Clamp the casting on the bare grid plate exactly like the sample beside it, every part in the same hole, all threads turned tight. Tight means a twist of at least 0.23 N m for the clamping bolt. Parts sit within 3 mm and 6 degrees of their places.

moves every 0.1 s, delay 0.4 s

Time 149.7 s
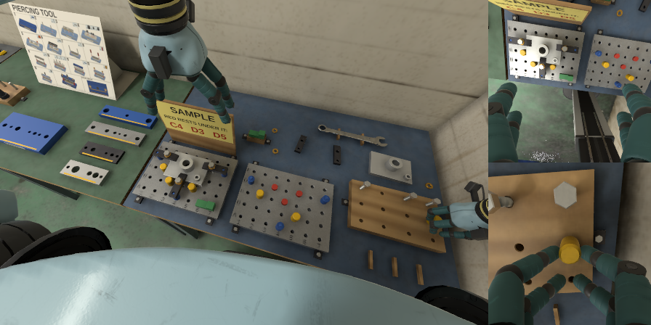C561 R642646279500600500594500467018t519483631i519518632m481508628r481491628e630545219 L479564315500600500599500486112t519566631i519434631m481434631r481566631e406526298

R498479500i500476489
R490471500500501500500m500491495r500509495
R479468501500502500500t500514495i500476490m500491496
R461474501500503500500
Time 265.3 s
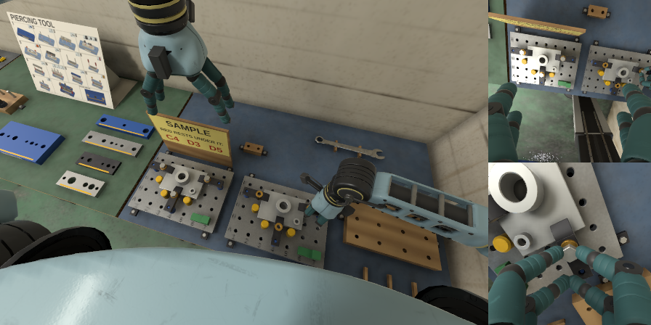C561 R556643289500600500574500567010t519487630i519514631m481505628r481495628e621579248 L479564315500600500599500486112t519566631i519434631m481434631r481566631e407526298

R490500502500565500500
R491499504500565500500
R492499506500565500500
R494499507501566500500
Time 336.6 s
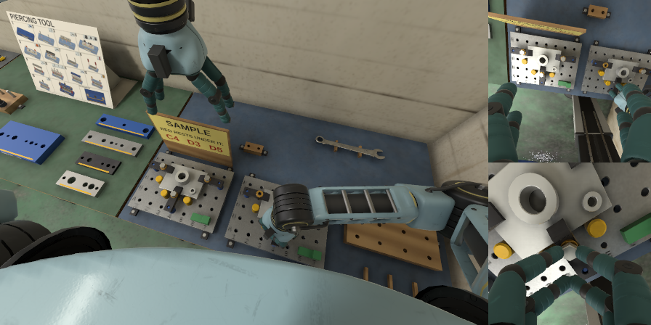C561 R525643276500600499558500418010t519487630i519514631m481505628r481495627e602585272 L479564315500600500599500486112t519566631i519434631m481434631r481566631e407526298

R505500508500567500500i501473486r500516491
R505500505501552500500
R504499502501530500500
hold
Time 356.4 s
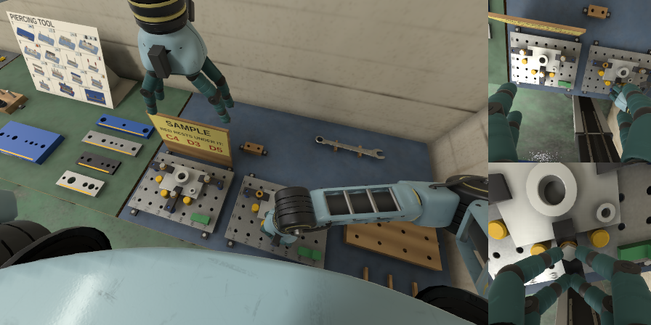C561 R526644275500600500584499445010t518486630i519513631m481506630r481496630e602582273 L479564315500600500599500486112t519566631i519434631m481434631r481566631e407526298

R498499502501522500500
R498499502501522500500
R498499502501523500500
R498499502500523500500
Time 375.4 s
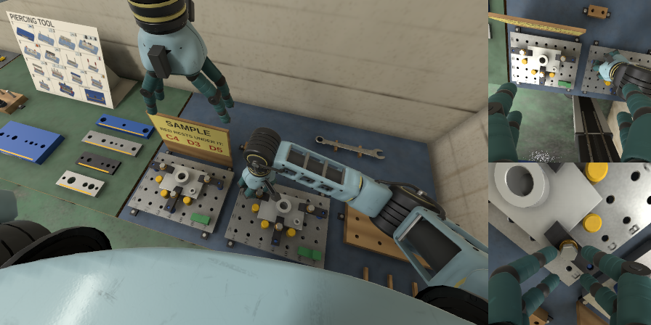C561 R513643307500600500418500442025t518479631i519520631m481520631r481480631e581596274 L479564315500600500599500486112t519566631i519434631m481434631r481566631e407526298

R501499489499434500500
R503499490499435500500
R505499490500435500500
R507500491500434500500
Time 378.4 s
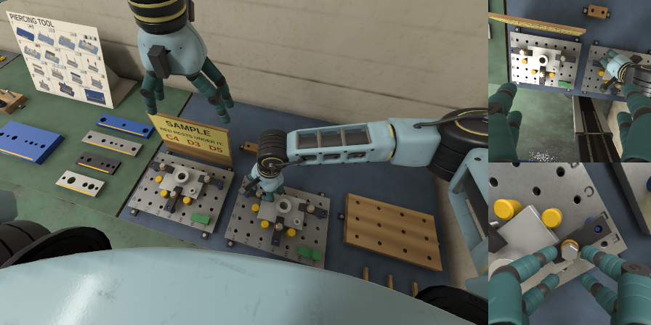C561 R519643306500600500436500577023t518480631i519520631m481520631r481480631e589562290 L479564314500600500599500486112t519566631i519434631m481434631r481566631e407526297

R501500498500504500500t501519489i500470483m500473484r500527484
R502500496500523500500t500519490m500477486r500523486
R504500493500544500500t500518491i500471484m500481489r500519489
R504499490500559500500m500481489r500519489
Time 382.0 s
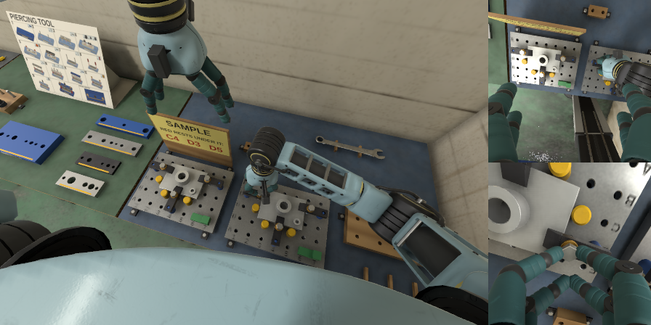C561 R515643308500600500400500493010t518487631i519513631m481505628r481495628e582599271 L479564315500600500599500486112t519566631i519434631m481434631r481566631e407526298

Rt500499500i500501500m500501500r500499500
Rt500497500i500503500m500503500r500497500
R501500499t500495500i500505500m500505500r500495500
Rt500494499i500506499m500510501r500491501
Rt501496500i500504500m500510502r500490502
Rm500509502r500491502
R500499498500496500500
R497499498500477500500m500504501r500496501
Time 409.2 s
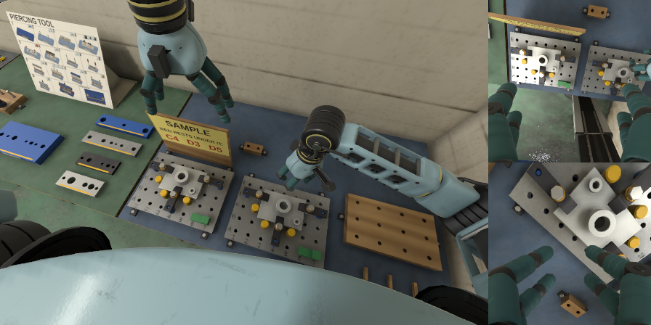C561 R542627308500600501412500452034t519475631i519525631m481525631r481475631e605584269 L479564314500600500599500486112t519566631i519434631m481434631r481566631e407526298

R562482501
R560484501
R555488500
R543495500
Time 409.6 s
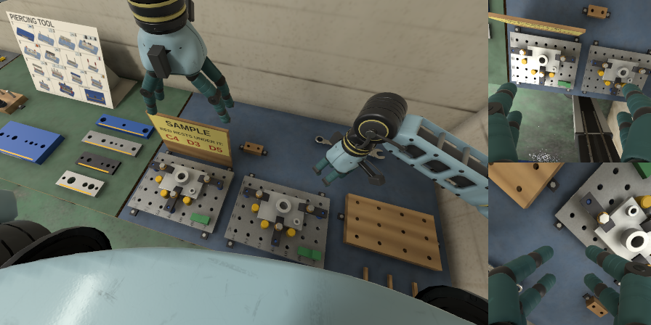C561 R565620309499600500412500452034t519475631i519525631m481525631r481475631e619575257 L479564315500600500599500486112t519566631i519434631m481434631r481566631e407526298

R529501500
R516503500
R506502499
hold
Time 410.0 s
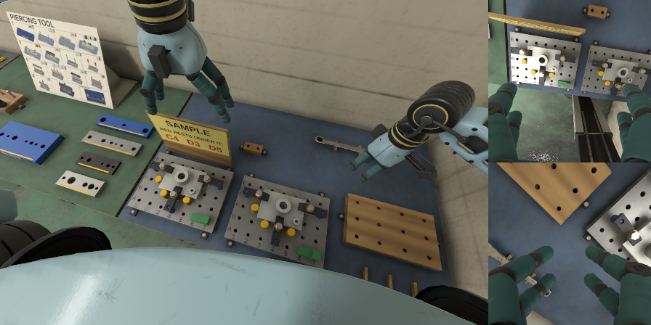C561 R586615310500600500412500452034t519475631i519525631m481525631r481475631e626566246 L479564315500600500599500486112t519566631i519434631m481434631r481566631e406526298

hold
hold
hold
hold
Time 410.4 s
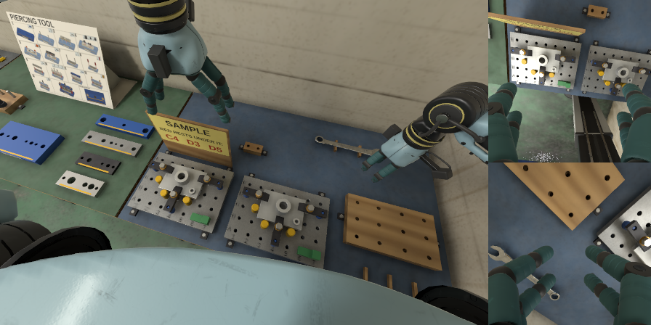C561 R592616310500600500412500452034t519475631i519525631m481525631r481475631e628564242 L479564315500600500599500486112t519566631i519434631m481434631r481566631e407526298

R498499499
hold
R498499499
hold
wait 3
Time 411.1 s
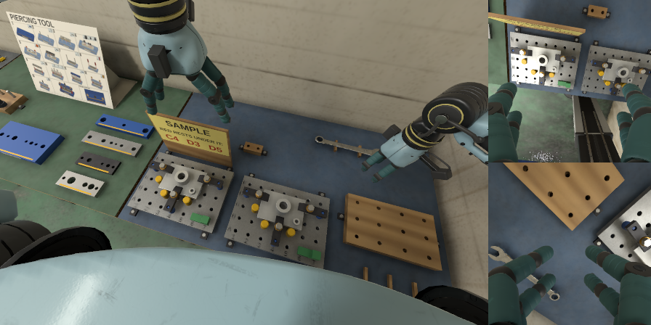C561 R591616310500600500412500452034t519475631i519525631m481525631r481475631e628564242 L479564315500600500599500486112t519566631i519434631m481434631r481566631e407526298

hold
hold
hold
hold
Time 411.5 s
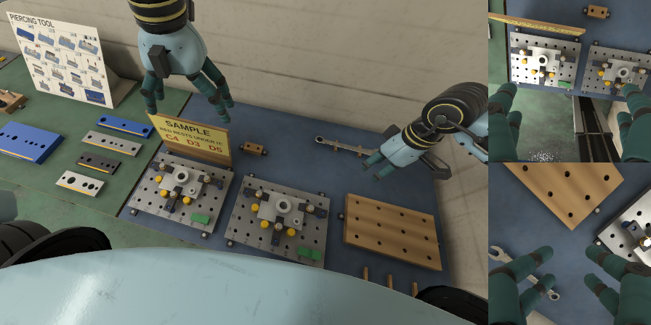C561 R591616310500600500412500452034t519475631i519525631m481525631r481475631e628564242 L479564315500600500599500486112t519566631i519434631m481434631r481566631e407526298

hold
hold
hold
hold
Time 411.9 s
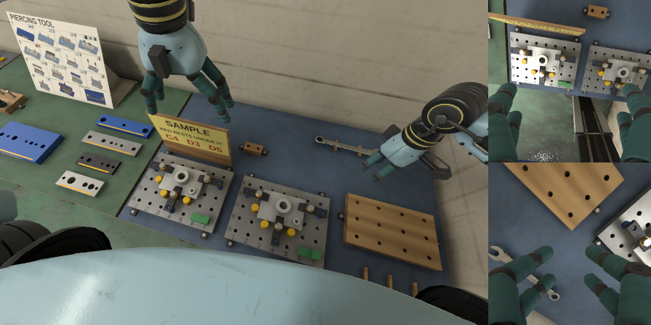C561 R591616310500600500412500452034t519475631i519525631m481525631r481475631e628564242 L479564315500600500599500486112t519566631i519434631m481434631r481566631e407526298

done
